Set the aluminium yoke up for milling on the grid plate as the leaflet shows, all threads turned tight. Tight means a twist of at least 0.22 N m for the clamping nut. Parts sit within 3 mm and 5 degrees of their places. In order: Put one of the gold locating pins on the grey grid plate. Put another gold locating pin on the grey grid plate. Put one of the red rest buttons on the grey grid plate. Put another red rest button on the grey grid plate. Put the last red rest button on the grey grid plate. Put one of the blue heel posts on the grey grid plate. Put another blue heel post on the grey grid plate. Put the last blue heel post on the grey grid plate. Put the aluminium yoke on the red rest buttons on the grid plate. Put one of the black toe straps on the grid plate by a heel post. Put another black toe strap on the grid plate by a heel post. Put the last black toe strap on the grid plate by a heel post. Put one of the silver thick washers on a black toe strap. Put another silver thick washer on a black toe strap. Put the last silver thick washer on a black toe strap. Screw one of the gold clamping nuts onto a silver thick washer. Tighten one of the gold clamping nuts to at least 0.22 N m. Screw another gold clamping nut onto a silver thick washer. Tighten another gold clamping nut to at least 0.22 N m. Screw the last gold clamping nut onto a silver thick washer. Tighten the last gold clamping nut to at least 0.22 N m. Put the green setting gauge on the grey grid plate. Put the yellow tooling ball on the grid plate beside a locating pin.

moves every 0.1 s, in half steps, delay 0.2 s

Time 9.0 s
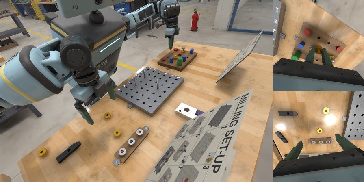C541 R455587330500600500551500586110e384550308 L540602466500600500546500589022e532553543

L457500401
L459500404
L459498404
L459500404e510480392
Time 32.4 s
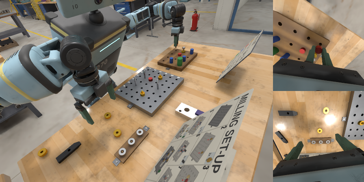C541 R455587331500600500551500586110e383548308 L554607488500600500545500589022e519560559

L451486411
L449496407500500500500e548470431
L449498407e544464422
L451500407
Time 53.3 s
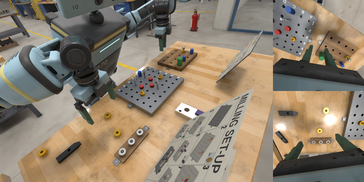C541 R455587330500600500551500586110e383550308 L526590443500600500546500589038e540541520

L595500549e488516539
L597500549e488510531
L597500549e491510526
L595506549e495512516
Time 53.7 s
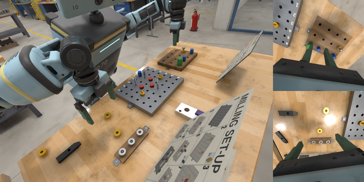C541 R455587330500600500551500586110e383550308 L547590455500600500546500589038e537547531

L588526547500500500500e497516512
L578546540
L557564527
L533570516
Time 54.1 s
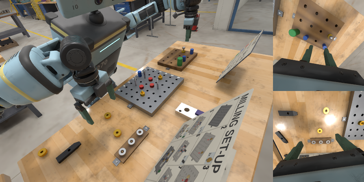C541 R455587330500600500551500586110e384550308 L568592466500600500546500589038e536550535

L516556507
L506536500
L500518498
hold
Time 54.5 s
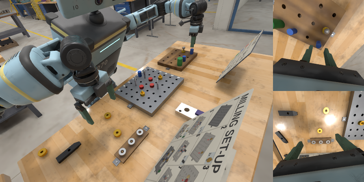C541 R455587330500600500551500586110e384550308 L577606470500600500546500589038e536555536

hold
hold
L500510500
L498522502
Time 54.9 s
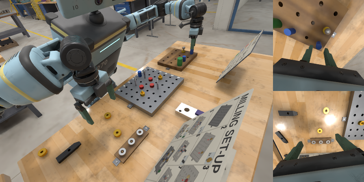C541 R455587330500600500551500586110e384550308 L577608470500600500546500589038e536556536

L498532502
L500536500
L500532500
L500522500
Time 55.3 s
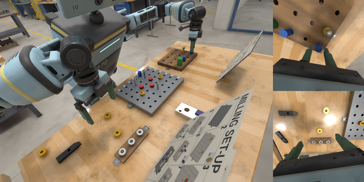C541 R455587330500600500551500586110e384550308 L577613470500600500546500589038e536557537

L500510502
hold
hold
L500500498500500500472
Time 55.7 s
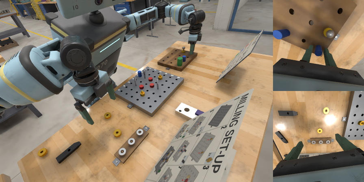C541 R455587330500600500551500586110e384550308 L577617470500600500546500589038e536559537

hold
hold
hold
hold
hold
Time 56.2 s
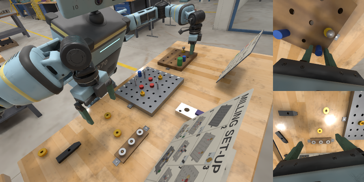C541 R455587330500600500551500586110e384550308 L577617470500600500546500589038e536559537

hold
hold
L500498500
L500486500
L500468500e500486500
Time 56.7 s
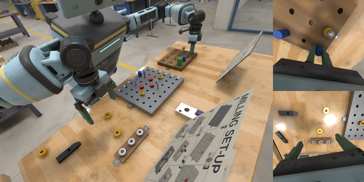C541 R455587330500600500551500586110e384550308 L577617470500600500546500589021e536559537

L496444496e498474496
L491428485
L476426467
L463432444
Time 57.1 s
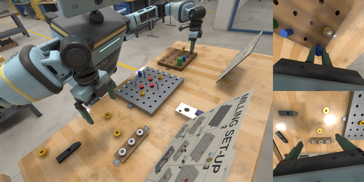C541 R455587330500600500551500586110e384550308 L577611470501600500546500589021e536556537

L450458427
L443480417e517476449
L441494413
L439498410
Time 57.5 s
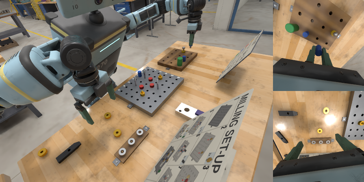C541 R455587330500600500551500586110e384550308 L569597459501600500546500589021e539551530

L439500410
L441498413e512482427
L441500413
L441500411
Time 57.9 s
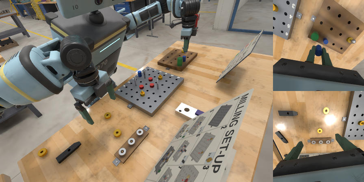C541 R455587330500600500551500586110e384550308 L555596439500600500546500589021e543547516

L439500410
L439500412e495484412
L439500412500500498500
L441498413
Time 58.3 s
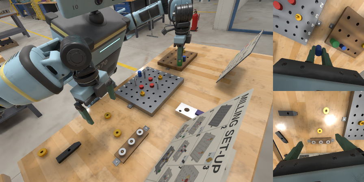C541 R455587330500600500551500586110e384550308 L542597419500600500546500589021e544545497

L441500413
L441502413
L441516415
L446532421e468510418
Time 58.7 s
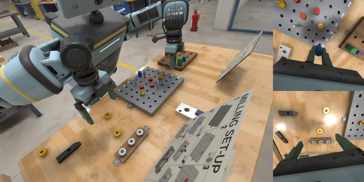C541 R455587330500600500551500586110e384550308 L528597400501600501546499589021e541542477

L461550442
L476560465
L489552483
L498534494
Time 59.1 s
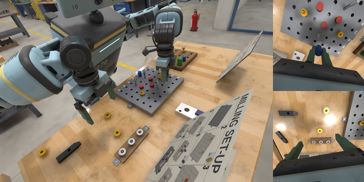C541 R454587330500600500551500586110e384550308 L516603383501600501546499589021e534545459

L500514500
L500504502
hold
hold
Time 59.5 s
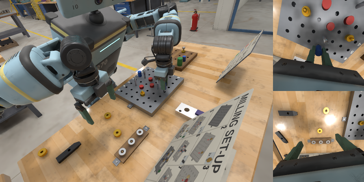C541 R455587330500600500551500586110e384550308 L515612381500600500546500589021e534550456

L502504498
L504508498
L502514498
L500516500
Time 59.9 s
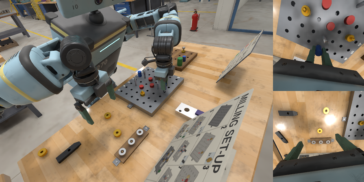C541 R455587330500600500551500586110e383550308 L515612381500600500546499589021e534550456

L500520500
L500518500
L500510500
hold
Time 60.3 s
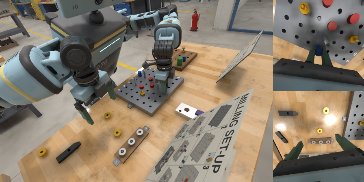C541 R455587330500600500551500586110e383550308 L515616381500600500546500589021e534552456

hold
L500504500500500500513
hold
hold
hold
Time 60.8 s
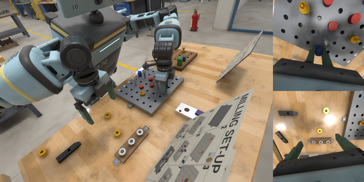C541 R455587330500600500551500586110e383550308 L515617381500600500546500589029e534553456

L500492500
L500480500
L500460500
L500440502
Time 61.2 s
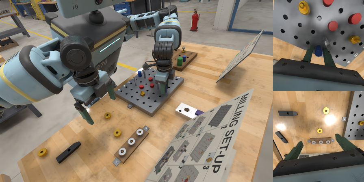C541 R455587330500600500551500586110e383550308 L515617381500600500546500589034e534552456

L506424508
L513416521500498500500e501450526
L524422541500494500504
L539440562500490500500
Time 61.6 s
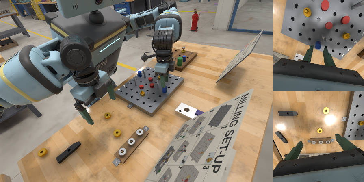C541 R455587330500600500551500586110e383550308 L516604381501600500546500589034e534546457

L548466577500486500500
L553484585500482500500
L553496585500480502500
L553500585502478502500e517498587
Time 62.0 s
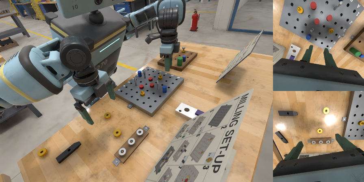C541 R455587330500600500551500586110e383550308 L524591394501600500539500592038e538539471

L553502587502478500500
L551500585500478500500
L551500585500478500500
L553500587502478500500
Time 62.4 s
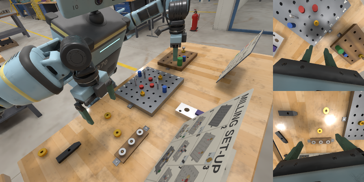C541 R455587330500600500551500586110e384550308 L536590413500600500524500597038e542539491

L553502585502480500500
L553506585500480500500e490508578
L550522581500482500500
L544542573500484500500
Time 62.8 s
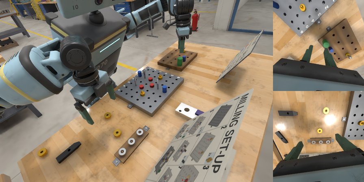C541 R455587330500600500551500586110e383550308 L548590432500600500507500600038e542543510

L533558554502490500500
L520566531
L511560515
L504542506
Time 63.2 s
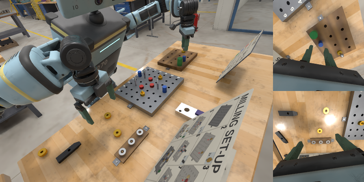C541 R455587331500600500551500586110e384550308 L557599448500600500496500600038e540548524

L502522502
hold
hold
hold
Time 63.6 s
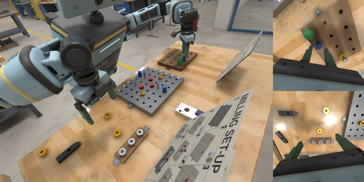C541 R455587330500600500551500586110e384550308 L559609450500600500496500600038e541552526

L498510500
L496520500
L498530502
L500534500e500504502
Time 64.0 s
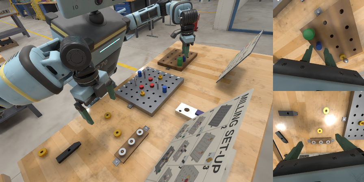C541 R455587330500600500551500586110e384550308 L559610450500600500496500600038e541553526

L500532500e500502502
L500522500e502510500
L500510500e500506502
hold
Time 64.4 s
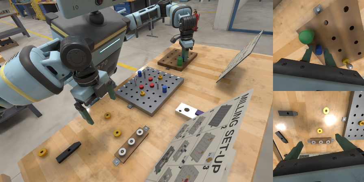C541 R455587330500600500551500586110e384550308 L559617450500600500496500600038e541554526

hold
L500498500500500500472
L500500500
hold
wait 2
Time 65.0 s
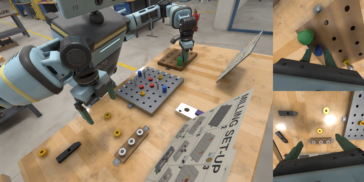C541 R455587330500600500551500586110e384550308 L559618450500600500496500600038e541555526

hold
hold
hold
L500498500
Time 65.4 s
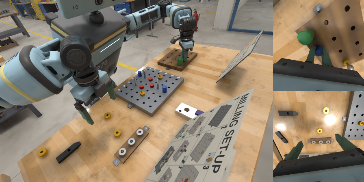C541 R455587330500600500551500586110e384550308 L559618450500600500496500600021e541555526

L500486500
L500468500
L498444500
L496422498
L484410491
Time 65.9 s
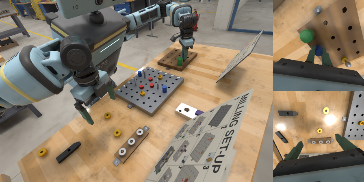C541 R455587330500600500551500586110e384550308 L559613450500600500496500600021e541554526

L467410482e497460486
L442428469e497456480
L420452460
L408476455
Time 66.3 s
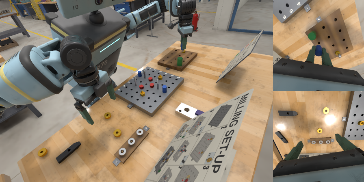C541 R455587330500600500551500586110e384550308 L553594447501600500496500600021e540547525

L407490451
L405498451e505476446
L405500451e501470442
L405500451498498500500
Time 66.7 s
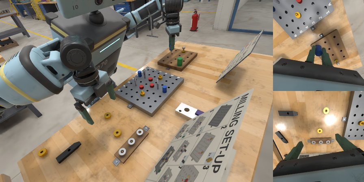C541 R455587330500600500551500586110e384550308 L533589437501600501496500600021e541541516

L405500451
L405498451
L407498451e487472417
L405498451e479470413
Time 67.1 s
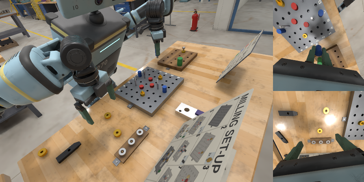C541 R455587330500600500551500586110e384550308 L511589426501600500495500600021e541534501

L403500451e471470408
L405506451
L408516453
L420540460
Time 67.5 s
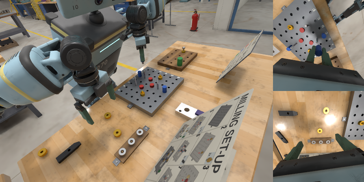C541 R455587330500600500551500586110e384550308 L489590416501600500495500600021e536528481

L436562466
L459576478e481522443
L483576489
L496558498
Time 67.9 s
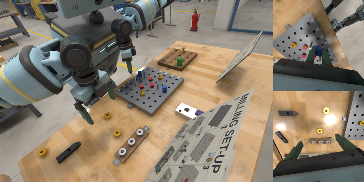C541 R455587330500600500551500586110e384550308 L473600407500600500495500600021e529528461

L500536500
L500516502
hold
hold
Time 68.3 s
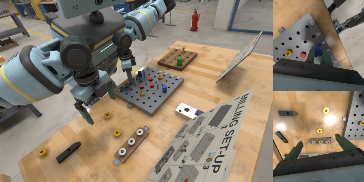C541 R455587330500600500551500586110e384550308 L471611407500600500495500600021e528534456

hold
L502506500
L502512502
L500516502
L500516502
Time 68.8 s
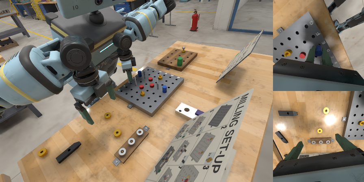C541 R455587330500600500551500586110e384550308 L472612407500600500495500600021e528534456

L500520500
L500520500
L500512500
hold
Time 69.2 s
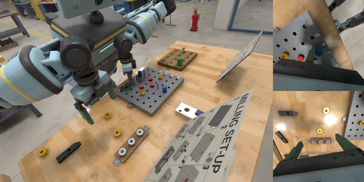C541 R455587330500600500551500586110e384550308 L472616407500600500495500600021e529536455

hold
R514502501498502498460 L500502500500500500513
R532502504498506496460 L500500500
R558504507498514494460 L500490500
